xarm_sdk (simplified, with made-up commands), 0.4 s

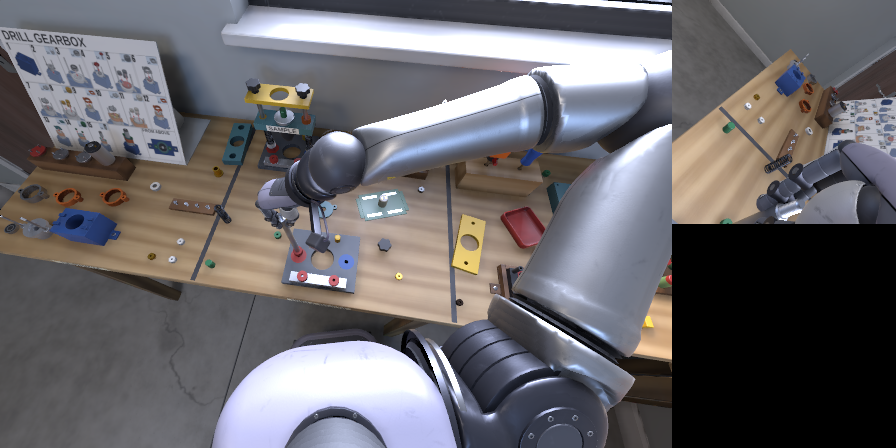R 341 65 198, 1 1 -100, 36 93 1, 4, tips 13 30 104, 21 45 106, 5 48 105, -9 36 49. Base. Head -6 63. Camera 114 -8 617, 45 -4 -89, -10 -99 0
arm.set_servo_cartesian([341.0, 65.0, 198.3, 179.6, 0.2, 158.7])
arm.set_gripper_position(37)
arm.move_thumb(13.0, 30.4, 104.4)
arm.move_index(20.6, 45.1, 106.1)
arm.move_middle(5.1, 47.9, 105.4)
arm.move_ring(-8.7, 35.6, 49.1)
base.move(0.0, 0.0, 0.0)
head.move(-5.8, 62.9)

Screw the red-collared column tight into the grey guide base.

arm.set_servo_cartesian([342.3, 62.0, 199.8, 179.6, 0.2, 158.7])
arm.set_gripper_position(0)
arm.move_thumb(12.8, 32.9, 103.5)
arm.move_index(19.5, 43.5, 105.0)
arm.move_middle(5.1, 44.8, 104.5)
arm.move_ring(-8.7, 34.6, 50.0)
base.move(0.1, 0.1, 0.0)
head.move(-5.7, 62.8)
